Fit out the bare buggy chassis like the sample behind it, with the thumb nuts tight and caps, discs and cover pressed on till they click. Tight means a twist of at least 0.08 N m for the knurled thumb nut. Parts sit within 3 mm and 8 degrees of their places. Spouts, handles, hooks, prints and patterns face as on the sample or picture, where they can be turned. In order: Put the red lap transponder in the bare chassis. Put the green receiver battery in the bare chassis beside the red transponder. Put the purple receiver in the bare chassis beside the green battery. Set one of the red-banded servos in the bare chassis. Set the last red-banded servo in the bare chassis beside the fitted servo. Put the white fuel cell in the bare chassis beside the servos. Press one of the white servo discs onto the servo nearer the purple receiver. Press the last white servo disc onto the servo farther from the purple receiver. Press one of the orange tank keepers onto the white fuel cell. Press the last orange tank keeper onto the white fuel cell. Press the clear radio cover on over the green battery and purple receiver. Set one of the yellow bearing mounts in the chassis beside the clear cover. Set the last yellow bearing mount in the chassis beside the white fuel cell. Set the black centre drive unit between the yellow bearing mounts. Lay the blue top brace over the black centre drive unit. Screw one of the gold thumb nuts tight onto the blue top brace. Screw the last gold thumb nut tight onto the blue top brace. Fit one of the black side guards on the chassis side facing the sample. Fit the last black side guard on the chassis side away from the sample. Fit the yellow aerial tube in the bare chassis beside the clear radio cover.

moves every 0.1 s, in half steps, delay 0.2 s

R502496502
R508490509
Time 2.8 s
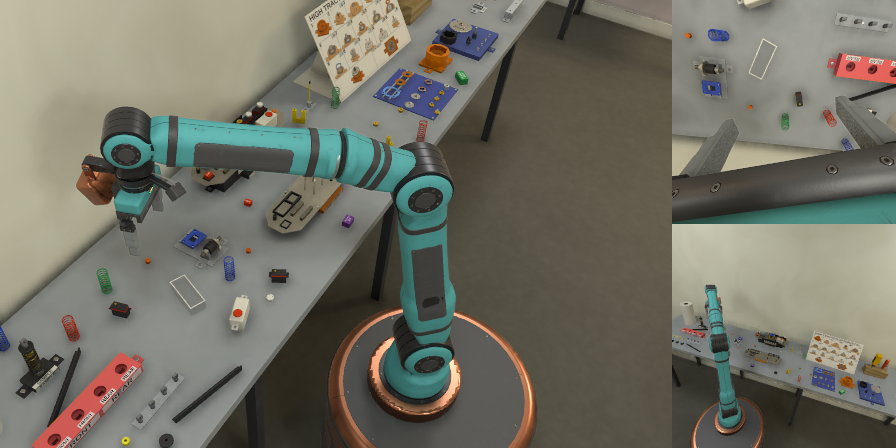C547 R422747475500600500482500402110

R513480518500502500500
R530474541500506500500
R547474567500510500500
R562480590500512500500
R570486604500514500500
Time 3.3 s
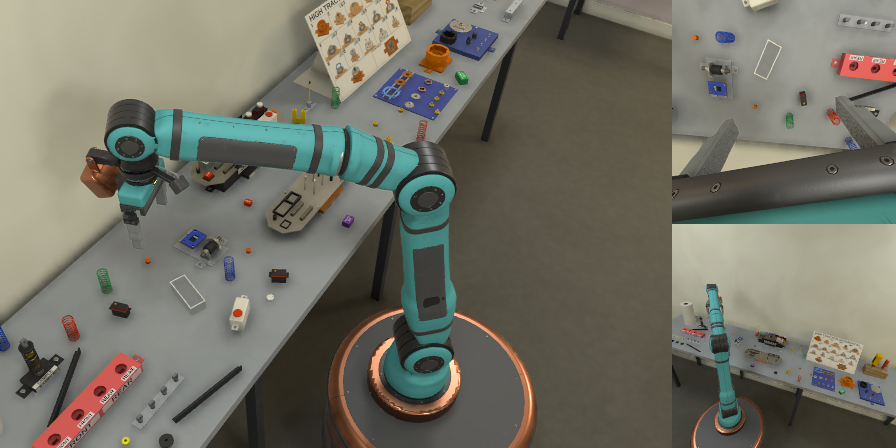C547 R426744483500600500479500402110

R574492610500516500500
R573496612500516500500
R573498611500516500500
R574498609500516500500
R575498610503516501500
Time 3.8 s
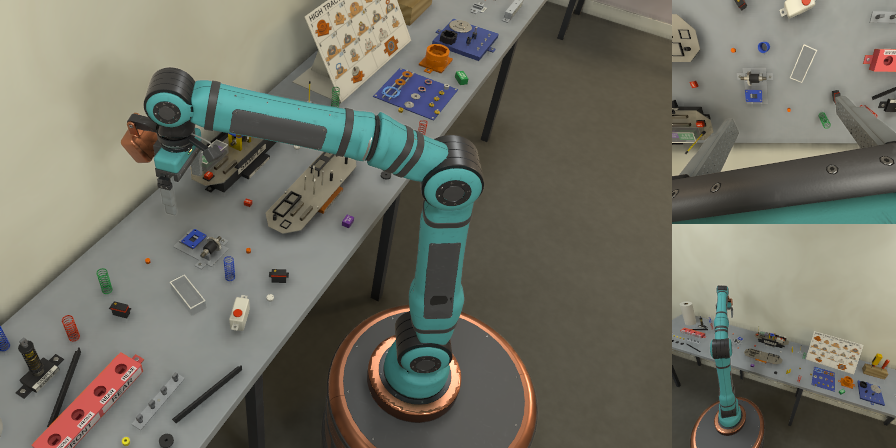C547 R441743505500600499468499405110

R574498610503516501500
R574498611502516499500
R575498610502516499500
R573498610502514499500
R572498605502514499500
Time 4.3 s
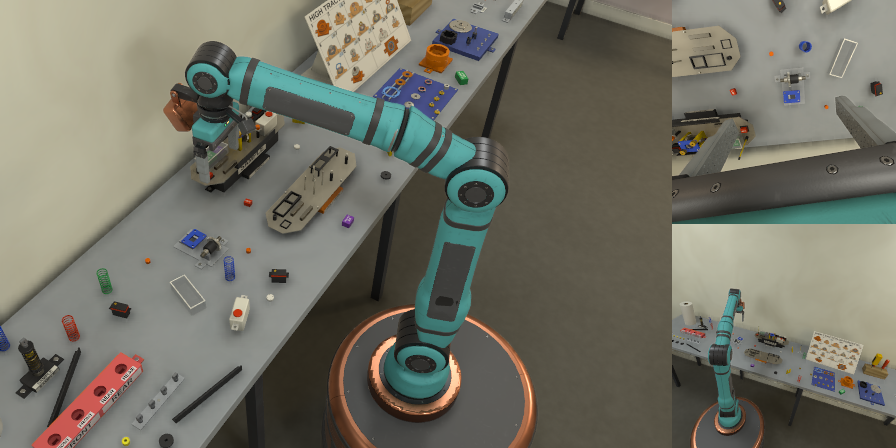C547 R455743526500600499458499409110

R562498592502512499500
R551498573502510499500
R533498548502508499500
hold
hold
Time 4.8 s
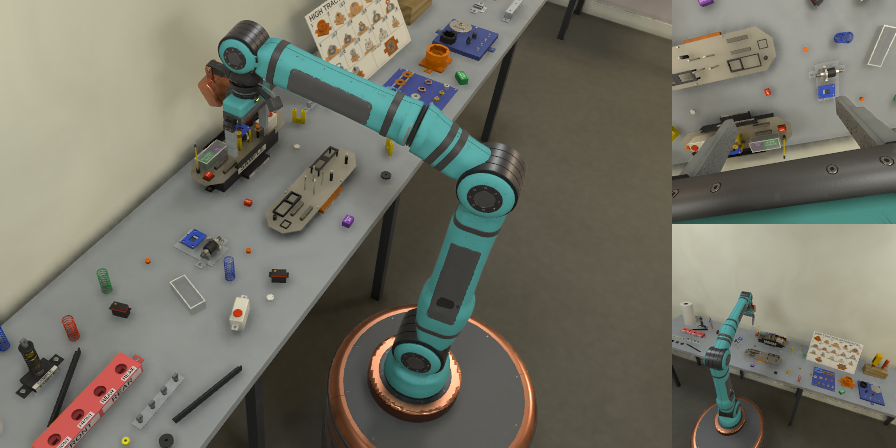C547 R467743545500600500450500413110

hold
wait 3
R503496498
hold
hold
hold
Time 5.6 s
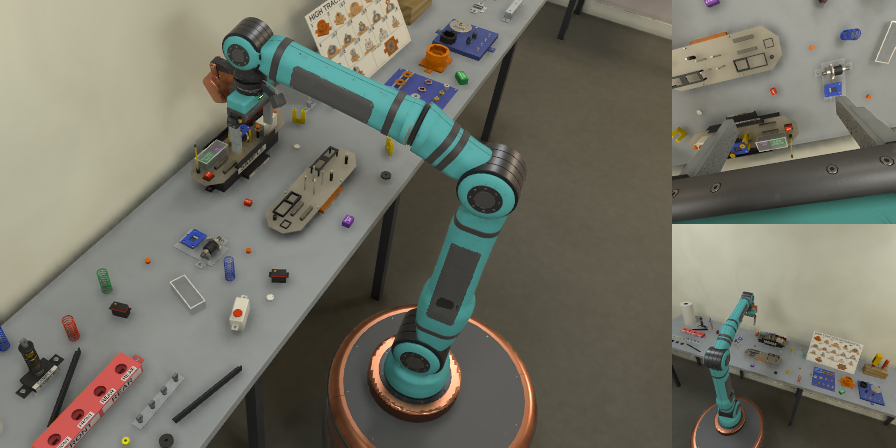C547 R467743545500600500450500414110

hold
E491490
E471467
E448440
E435424
E441431
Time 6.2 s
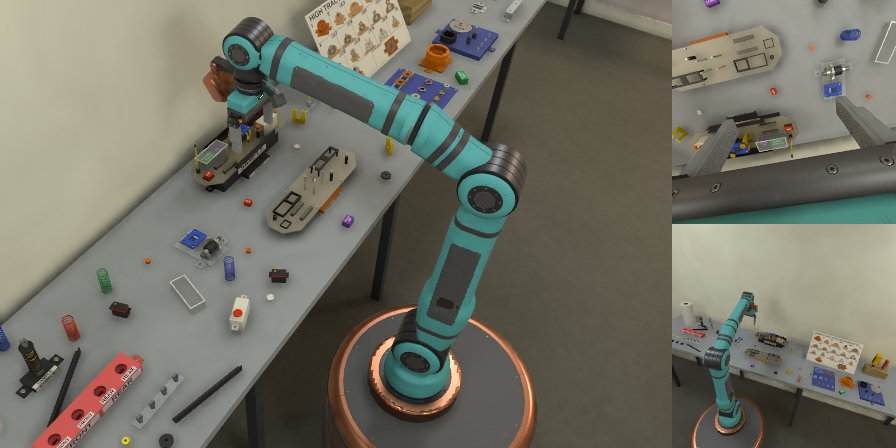C547 R467743545500600500450500414110

E462455
hold
hold
hold
hold
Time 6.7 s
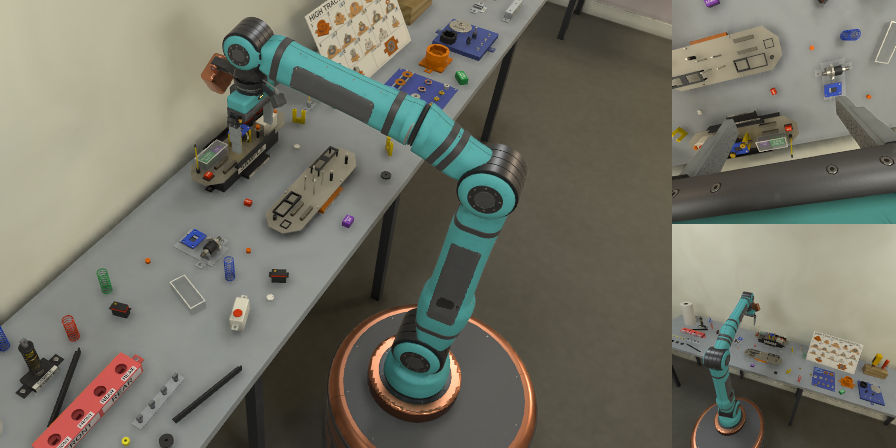C547 R467743545500600500450500414110

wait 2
E504500
E523500
E554500
E587500
E608500
E610500
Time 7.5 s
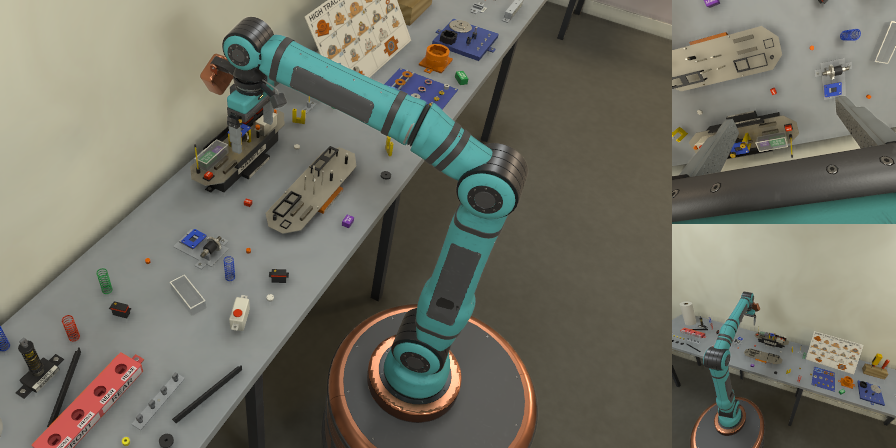C547 R467743545500600500450500414110

E593500
E561500
hold
hold
hold
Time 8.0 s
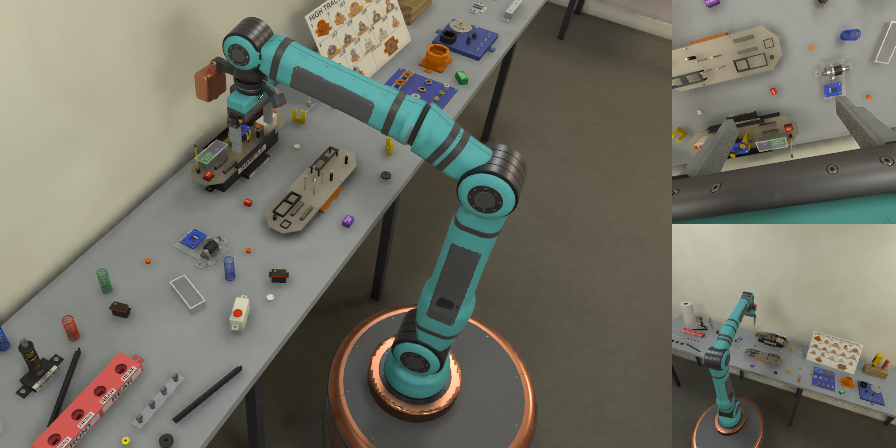C547 R467743545500600500450500413110

hold
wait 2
E499502
E494517
E484545
E475575
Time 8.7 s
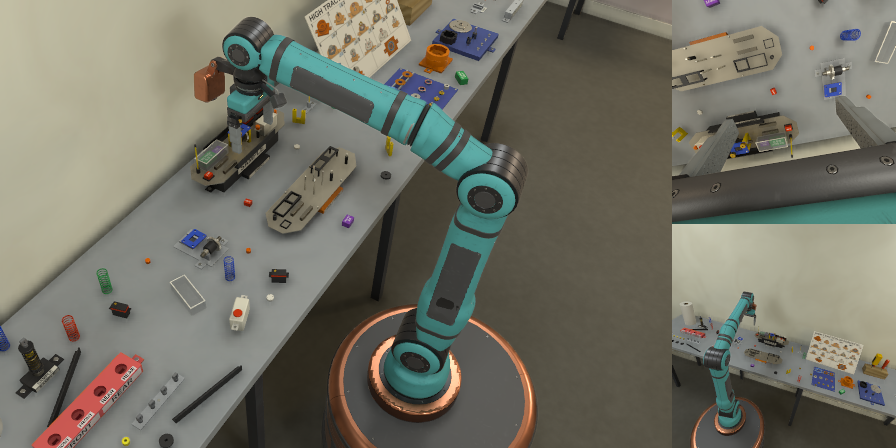C547 R467743545500600500450500414110

E469591
E471585
E480558
hold
hold
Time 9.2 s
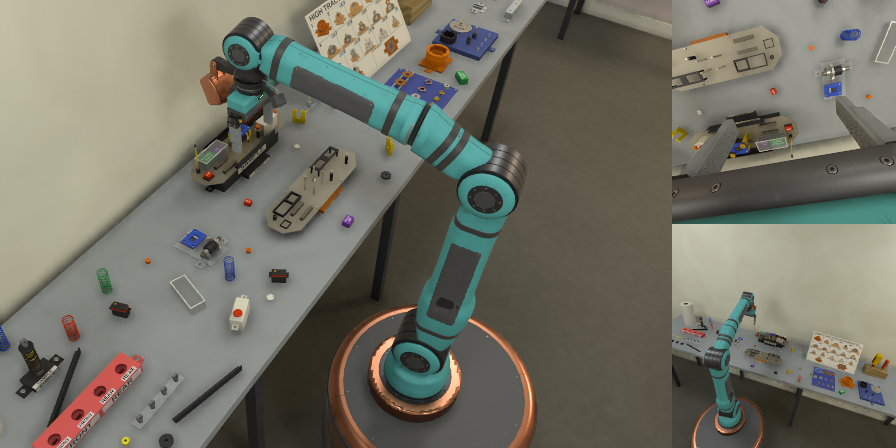C547 R467743545500600500450500414110

hold
hold
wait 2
R500516504500498500500
R499540510
R495574519500496500500
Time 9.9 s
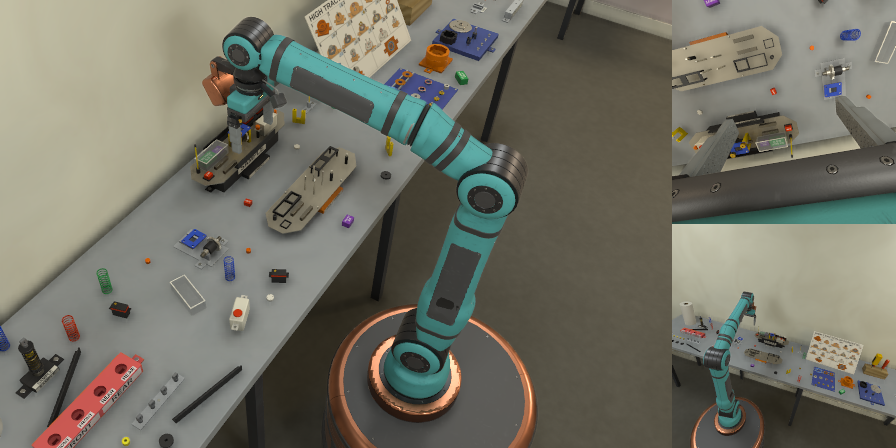C547 R467744545500600500450500413110

R493602527500494500500
R489620534500492500500
R488630536500492500500
R488632536501492502500
R489632535501492502500
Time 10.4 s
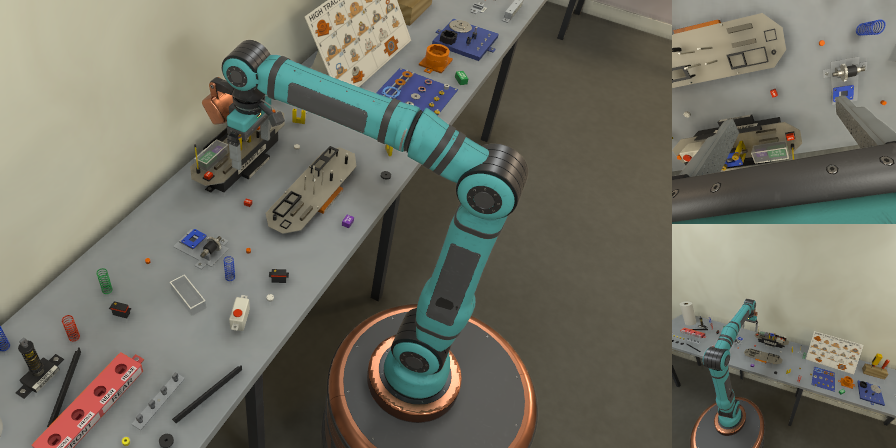C547 R465764551501600500454500411110

R489632535501492502500
R488632535500492500460
R488632535500494500460
R489626534501494502460
R491604528501494502460
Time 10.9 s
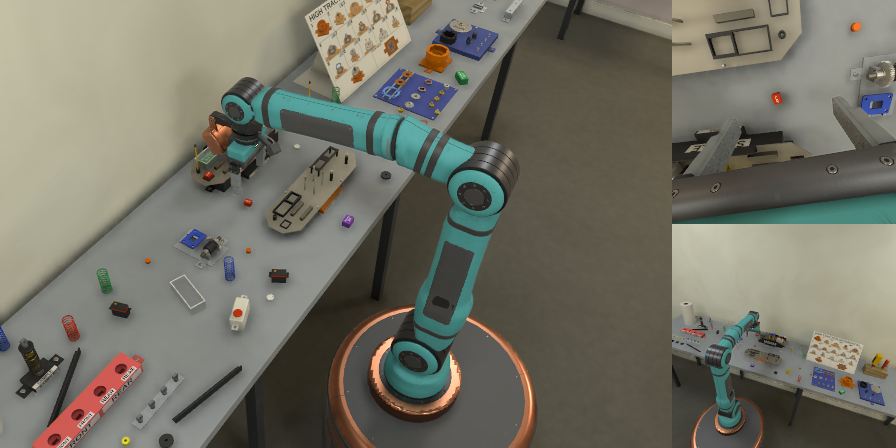C547 R462792558500600500459500409082

R494578520501496502464
R497546512
hold
hold
hold
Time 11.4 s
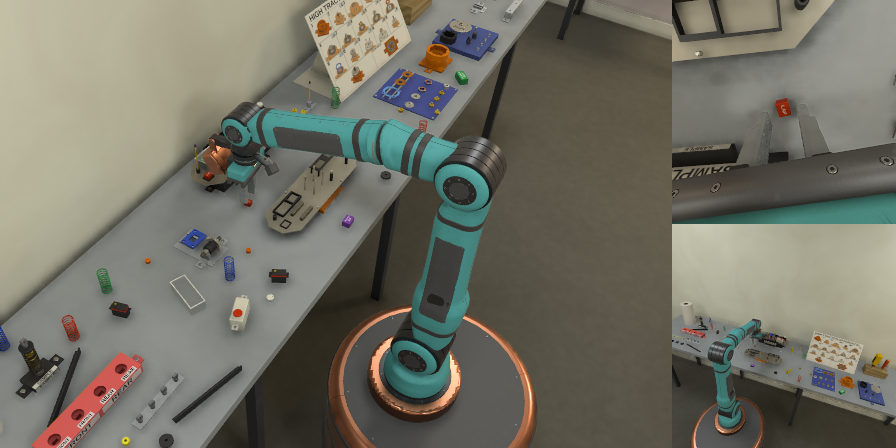C547 R460808563500600500461500408030

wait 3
R501508497500498500500
R501518497500496500500
R501526497
R501524497
R501516497
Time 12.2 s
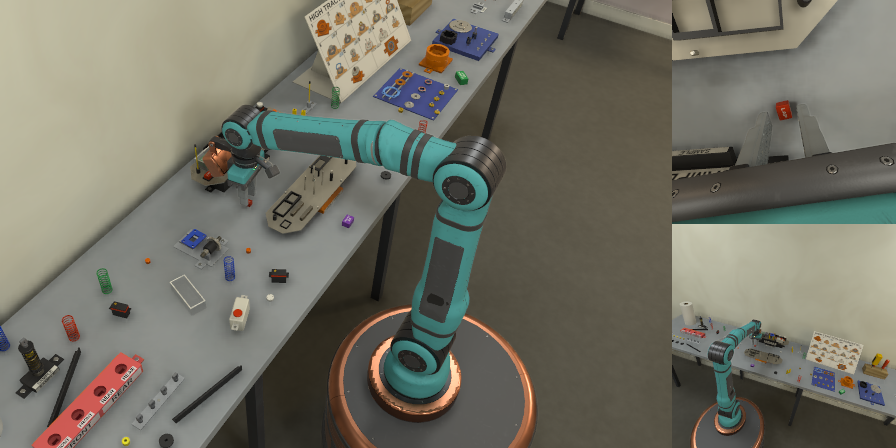C547 R460811563500600500462500407030

hold
hold
R502498499500500500482
hold
hold
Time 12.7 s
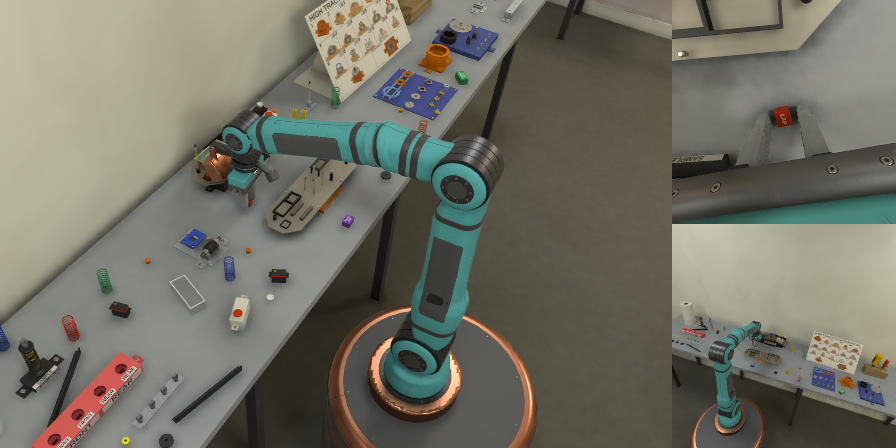C547 R460813563500600500463500407028

hold
hold
R502498499500500500496
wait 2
R503480497500502500505
R507464495500508500500
R514450488497526499500
R526452478495546498500
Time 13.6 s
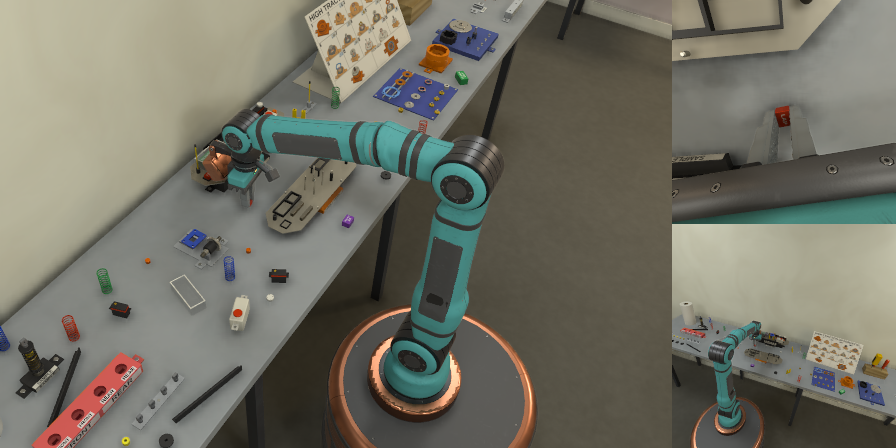C547 R461811563500600500462500408014

R536460468494566496500
R545470461493580495500
R549476459493588493500
R548480458492590491500
R548482457491592489500
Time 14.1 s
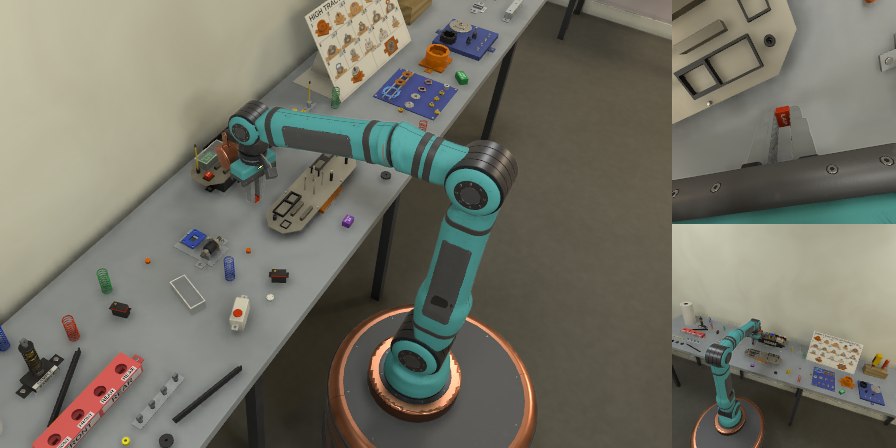C547 R469803556501600494420498440014

R549482458491592489500
R550482457493592488500
R550480457494590485500
R548480458493590484500
R548484458493586484500
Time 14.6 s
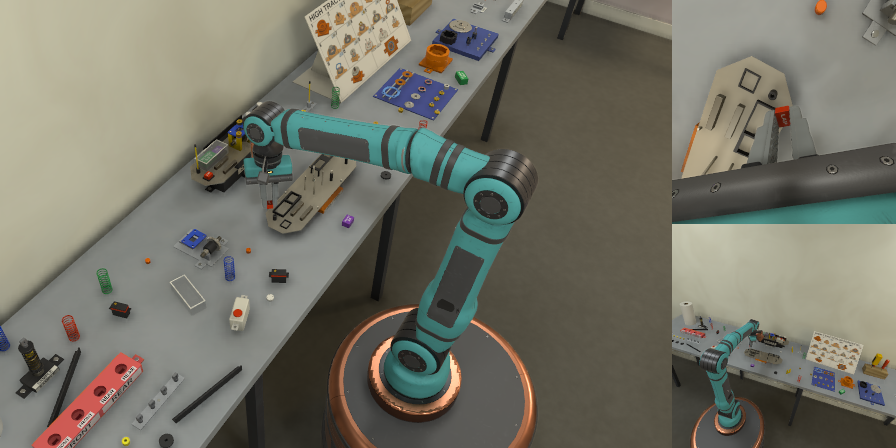C547 R477800548503599488400503495014

R543496464495576484500
R535512470495562487500
R523528480497542490500
R512538488498524494500
R506532495
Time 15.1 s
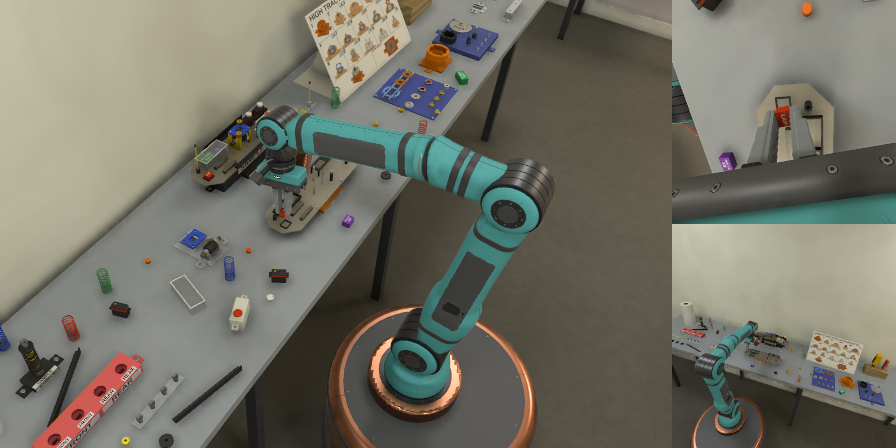C547 R485801541505598481411513545014

R504516498500504500500
hold
hold
hold
hold
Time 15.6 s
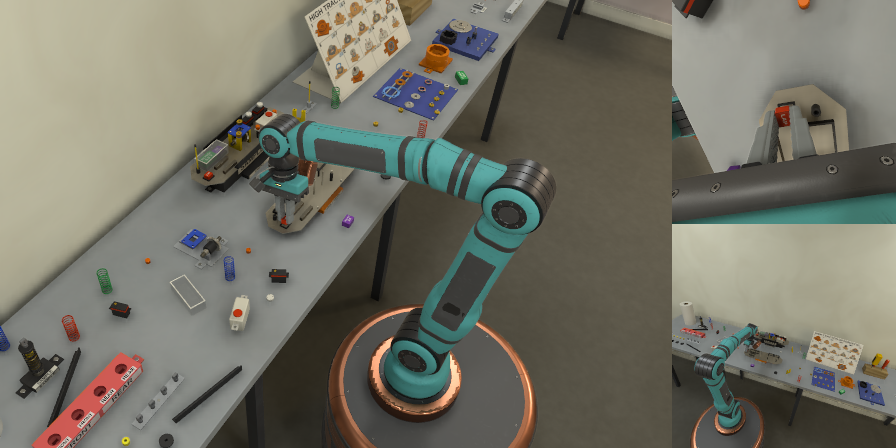C547 R486805540505598481414514549014

R503502501
R501506502
R502508503
R500508504
R500506504504500502500
R500506504508500502500
R501506502522500506500
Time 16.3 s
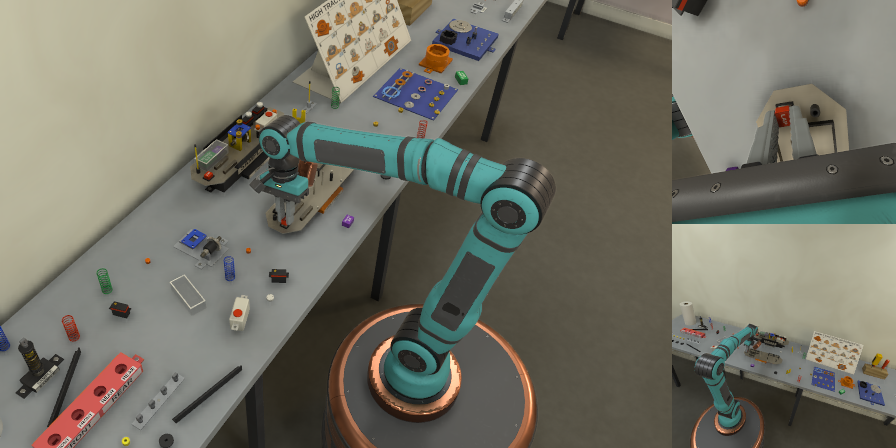C547 R486806541505598481414514549014

R502506499533500509500
R502504496531500510500
R502504496520500507500
hold
hold
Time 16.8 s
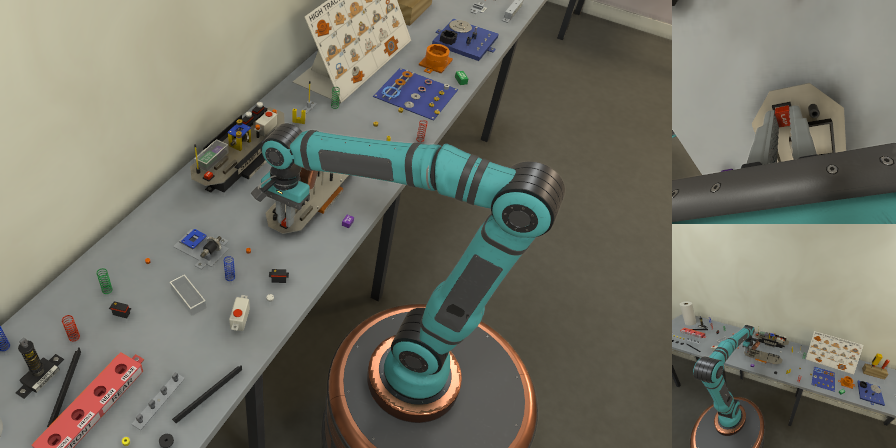C547 R486808541501600497414502550014

hold
R502500499500500500510
R502500499500500500505
hold
hold
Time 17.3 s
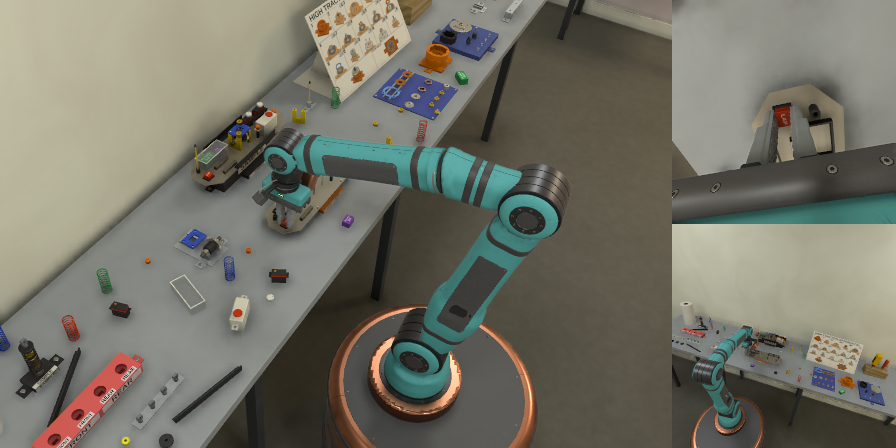C547 R486808541500600500414500550023

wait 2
R502478499
R504458502
R514430517500494500500
R530416536500486500540
R552422563500476500540
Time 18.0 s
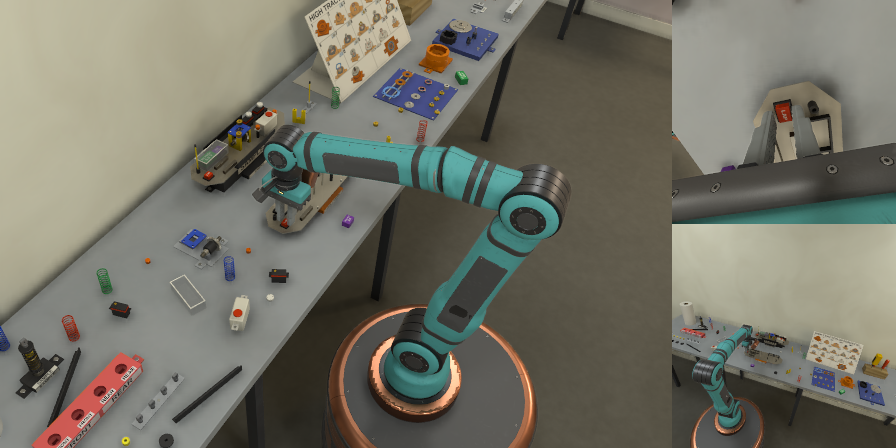C547 R486803542500600500413500550019

R568442584500466500539
R578468600500460500500
R583486606502458499500
R586496609502458499500
R587500610502458499500
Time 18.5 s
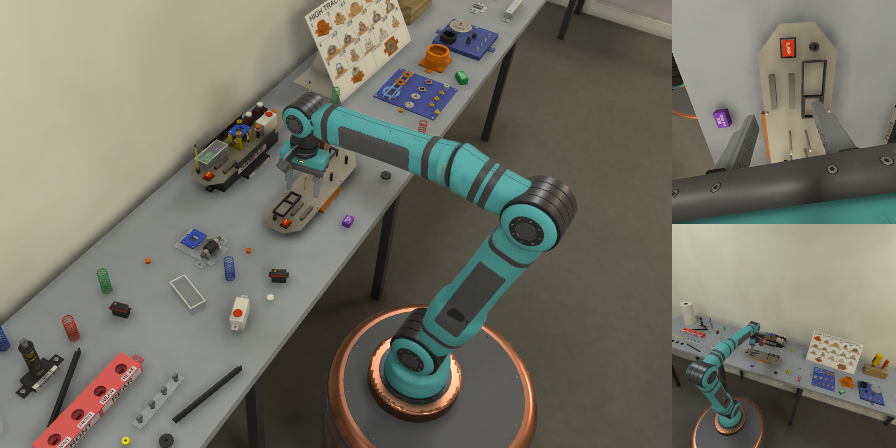C547 R501792561499600499403500526060

R587502609502456500500
R587504609502456500500
R588502610502456498500
R588502611502456498500
R587502610502456498500
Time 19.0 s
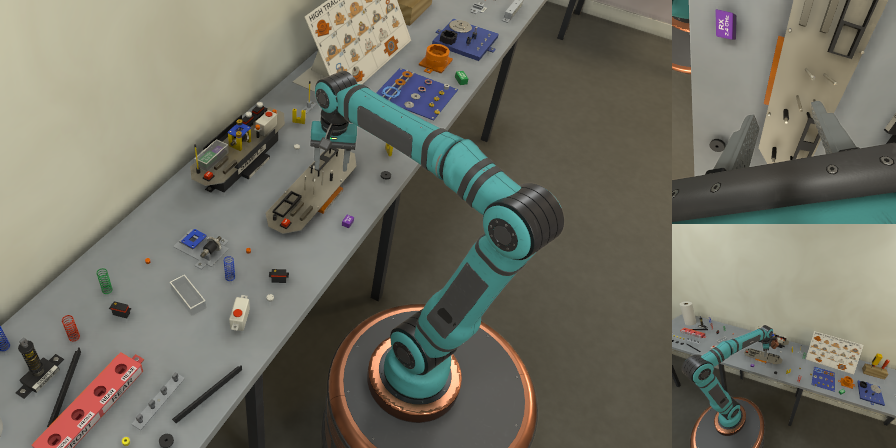C547 R517792581499600499400499498060

R587504610502458500500
R586502610502458500500
R587502611502456498500
R588502610501456498500
R587502609501456498500
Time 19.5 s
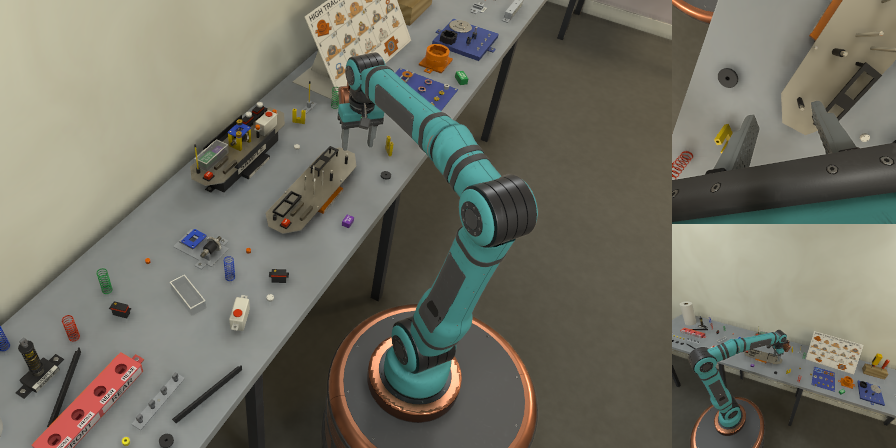C547 R534793604499600499406499467060

R587504608501456498500
R586504610503456499500
R587504608503456499500
R588502609501458498500
R587500610501458498500
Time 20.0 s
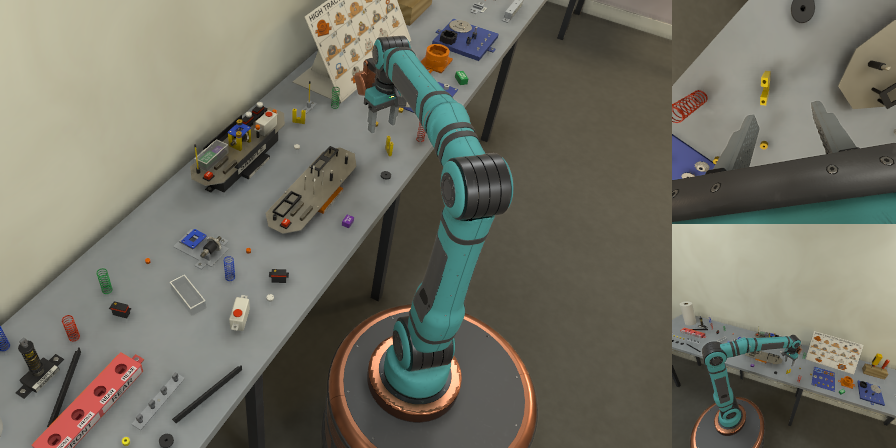C547 R552793627499600500420499439060

R586502609500458500500
R586502606500456500500
R585502606501456499500
R587502607502456499500
R586502606502458499500
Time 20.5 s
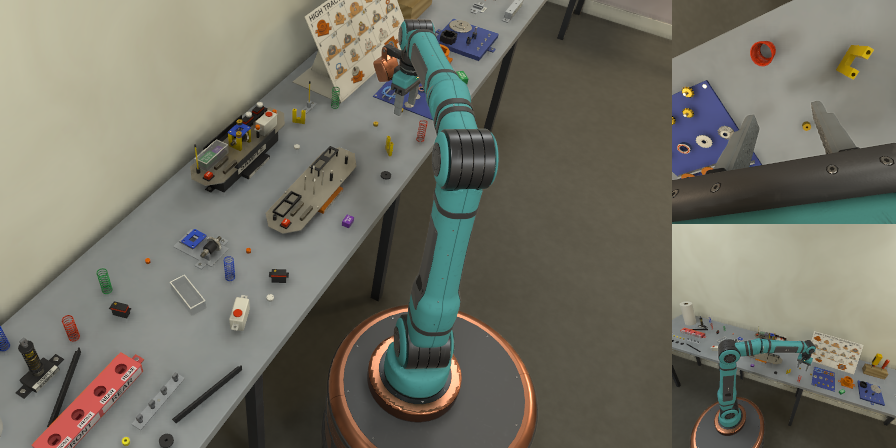C547 R571794652500600499446499416060

R586500607500458500500
R585500607500458500500
R585500607502458499500
R585502607502458499500
R586500605502458499500
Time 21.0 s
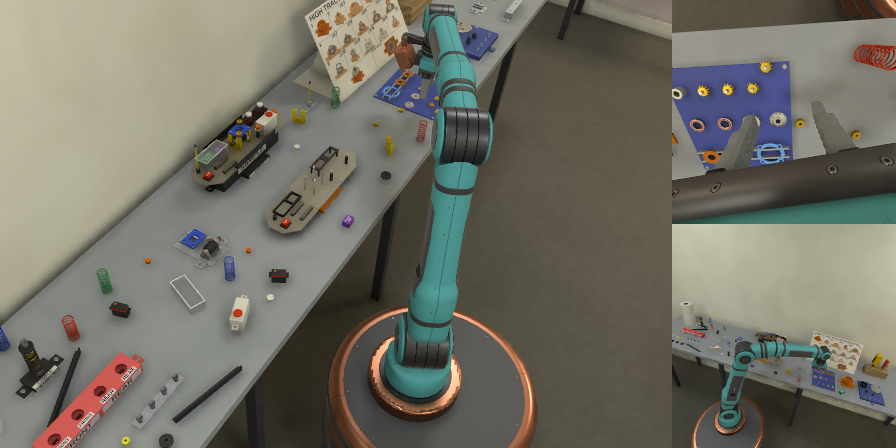C547 R588794675500600499474499404060

R587500607500456500500
R585500605500456500500
R586502605502458500500
R585504607502458500500
R584508604502458500500
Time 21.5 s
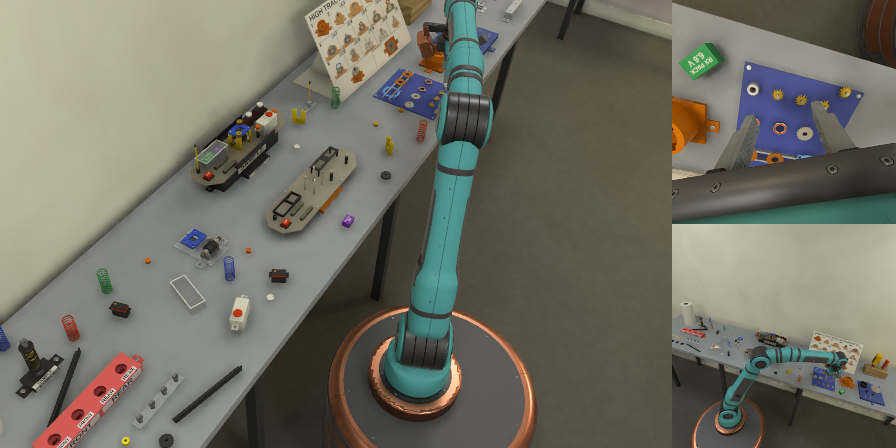C547 R604795695499600499502499400060

R573526590500464500500
R559546571500470498500
R538558544
R519556523502490499500
R508538508
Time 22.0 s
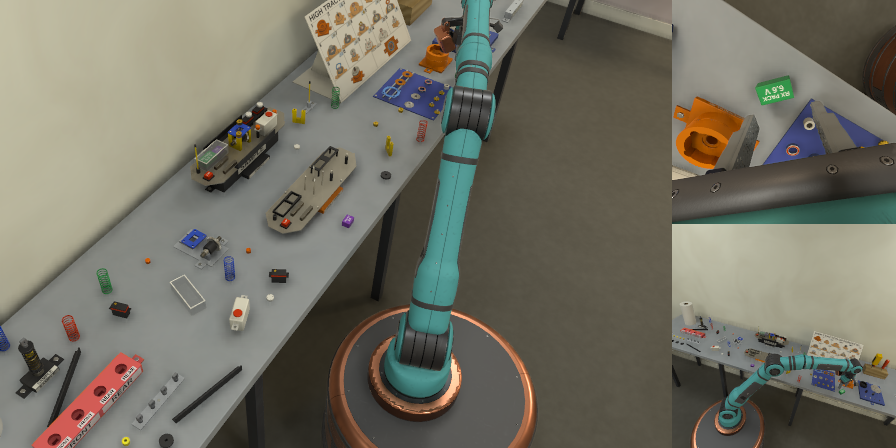C547 R618802713500600499526499403060

hold
hold
hold
hold
R503510497500502500500
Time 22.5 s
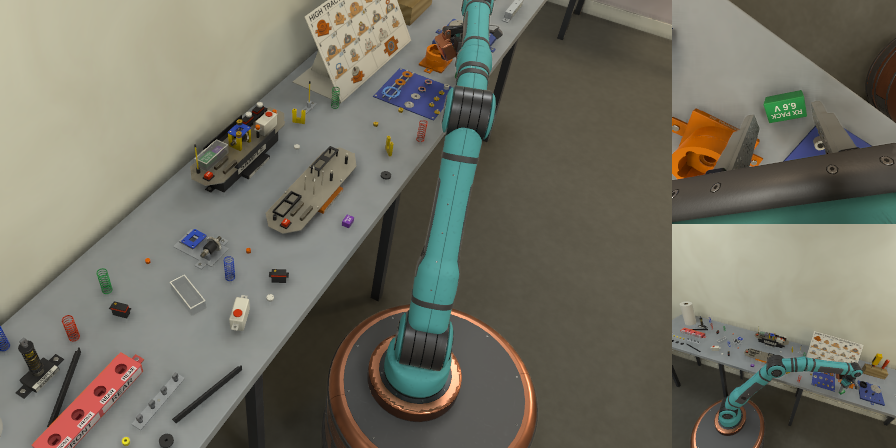C547 R619807715500600500528500404060

R504522495500504500500
R504528495
R503526497
R503516497
hold
hold
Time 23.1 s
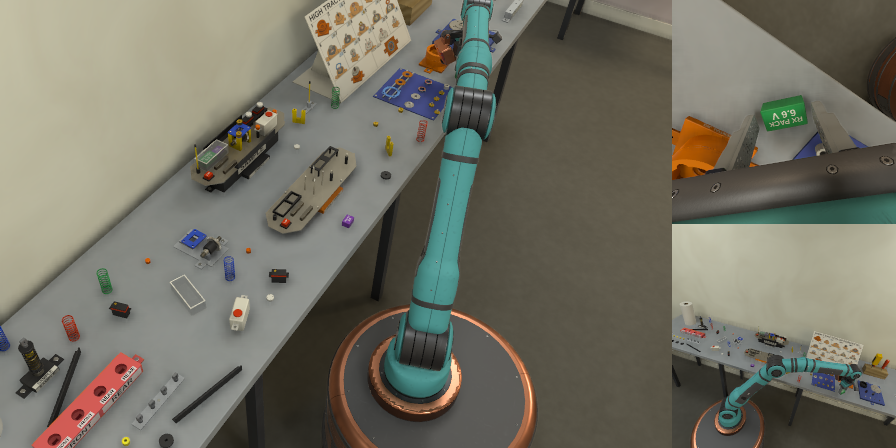C547 R620812714500600500526500403060

R501498498500500500483
hold
hold
hold
hold
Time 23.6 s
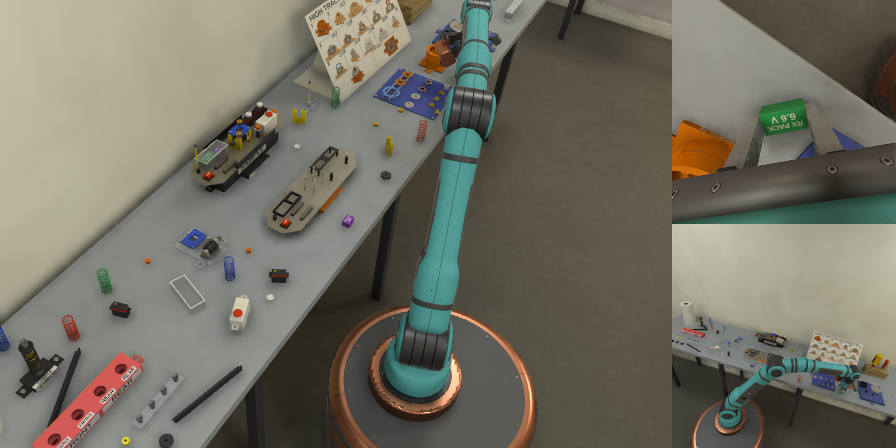C547 R620812714500600500526500403046

R501498498500500500496
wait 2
R501478496500500500505
R500454494
R490420483500502500500
R476398467500506500500
R456396447500508500500
R440408427498510500500
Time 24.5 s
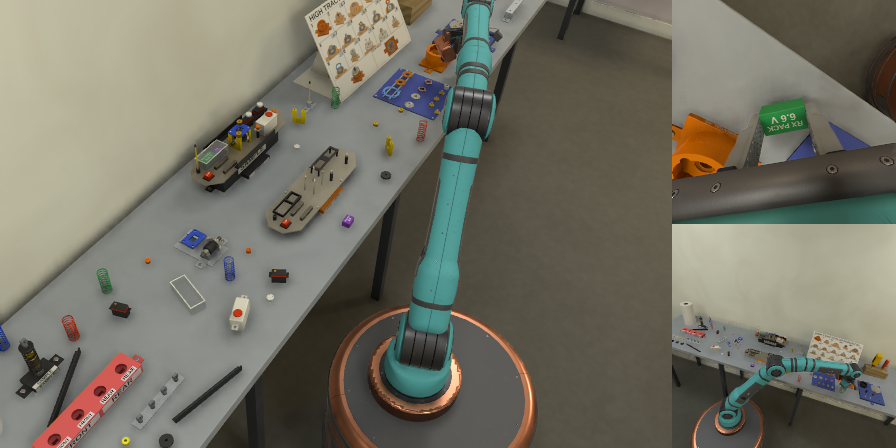C547 R618802712500600500525500403046

R427430410498512500500
R418448399498514500500
R414468394498514500500
R410480392498516500500
R411490390498516500500
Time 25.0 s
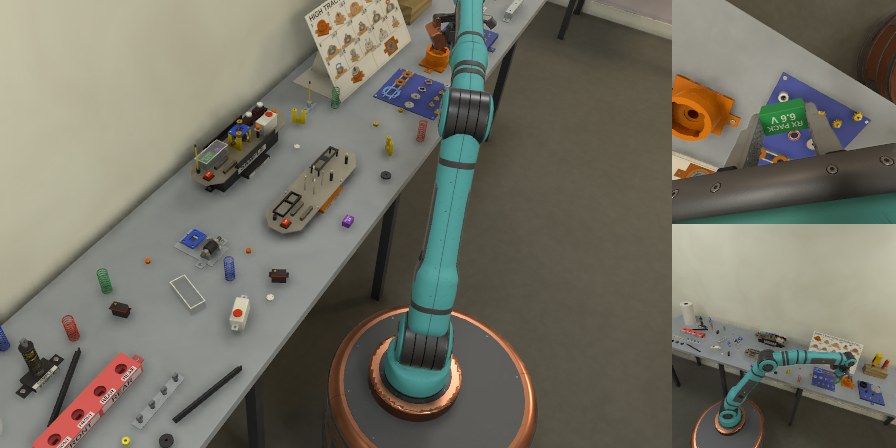C547 R603788694501600499516499401046

R411496390498516500500
R410498389498514500500
R412498389498514500500
R410498389498514500500
R412498391498516500500
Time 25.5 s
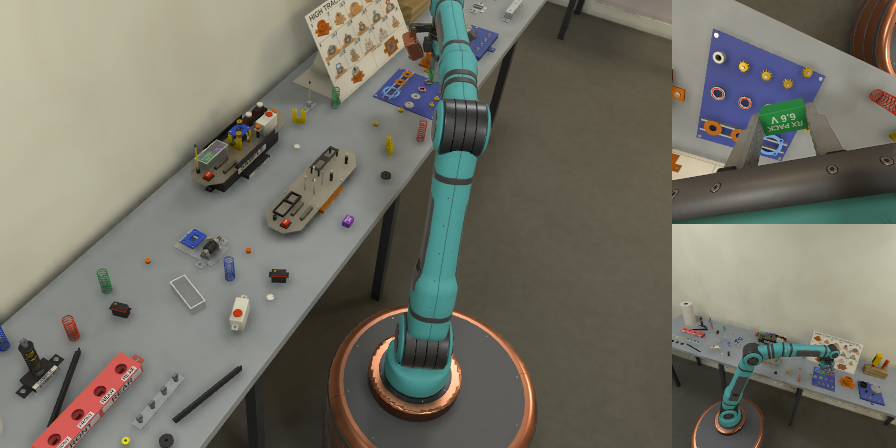C547 R584788672502600498505497400046

R410498391498516500500
R411500389498516500500
R410498389498516500500
R412498389498514500500
R411498389498514498500
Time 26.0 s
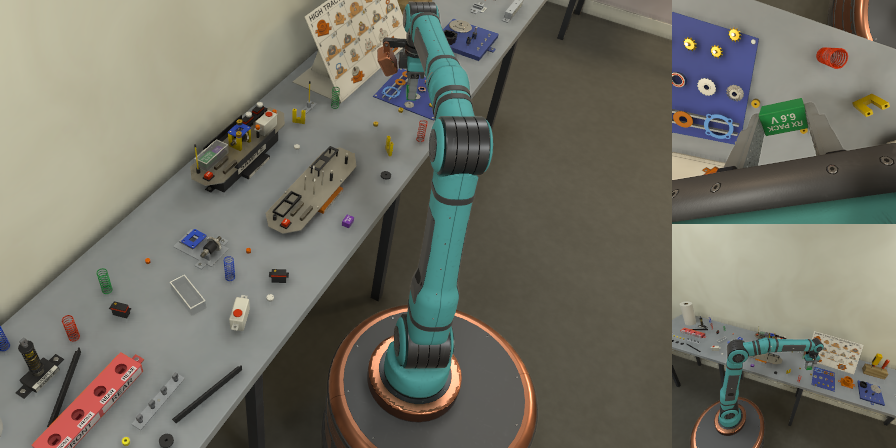C547 R565788649502600496494497400046

R411500389498514498500
R410500391498516498500
R410500390498516500500
R409498390498516500500
R410498390498516500500
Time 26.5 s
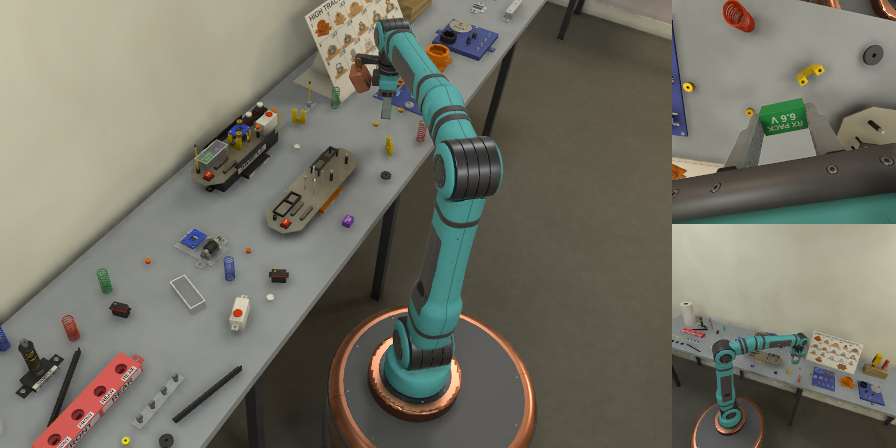C547 R548789629504600495484496401046

R409498391498516500500
R410498391498514500500
R409500390498514499500
R410498389498514499500
R410500391498516499500
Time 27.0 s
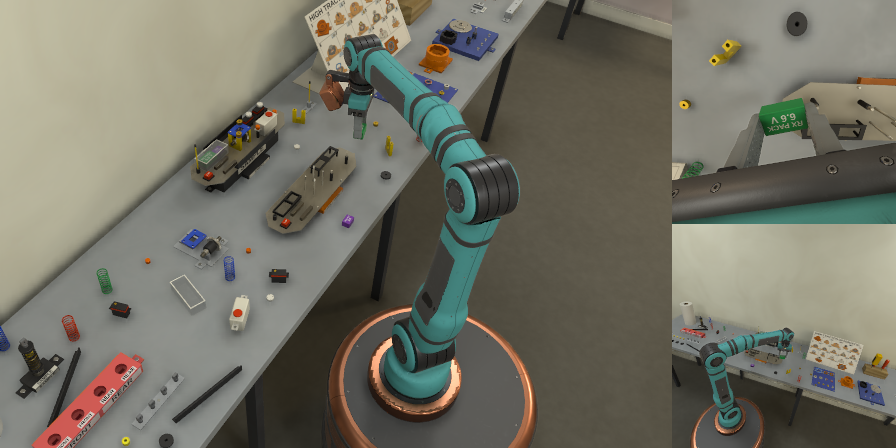C547 R529789607504600494473495404046

R409498390498516501500
R408498390498516501500
R409498391498516501500
R408498390497516499500
R409500391497514499500
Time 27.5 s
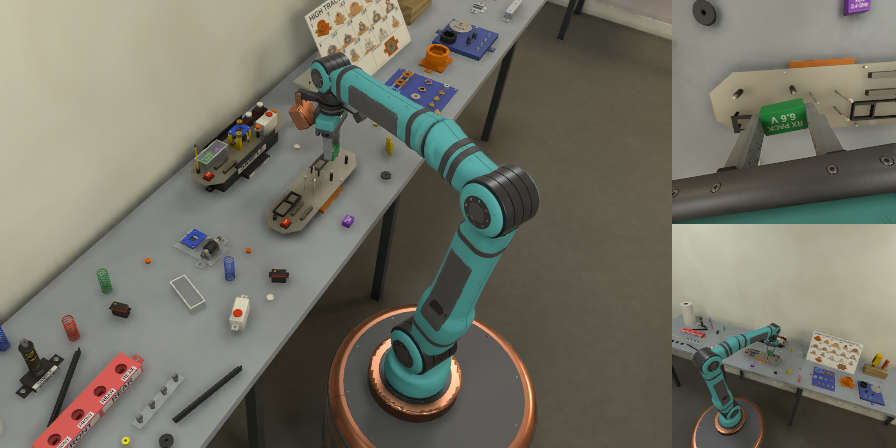C547 R510789584505600492463495407046

R408504392497514499500
R410510394497514499500
R424530408497514499500
R440552428498510501500
R462564455498506501500
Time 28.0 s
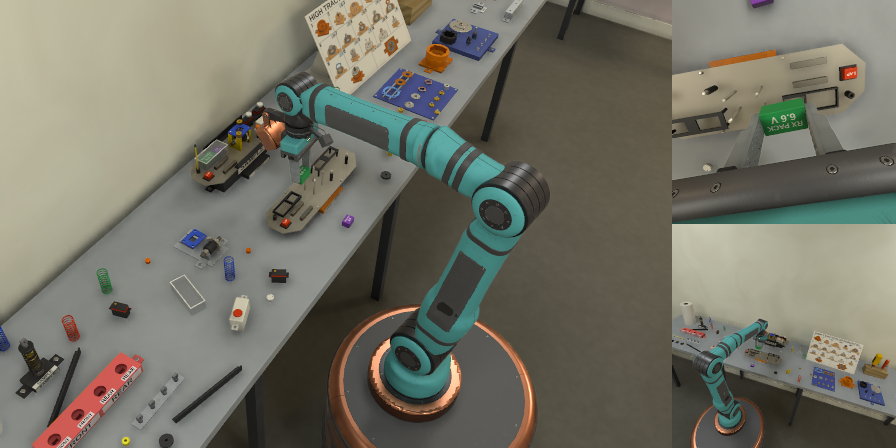C547 R491791562506599491453495412046

R479562475
R492542491
R498520497
hold
hold
